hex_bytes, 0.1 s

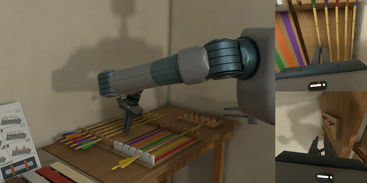R 507 487 1551, -90 12 42, -4 93 -36, 24. L -61 555 1434, -20 96 18, -71 -26 65, 7. Base. Camera 581, 0 23 97, 100 0 0

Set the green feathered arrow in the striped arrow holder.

800800800800800800CF07FF823768800800800FF0800800800
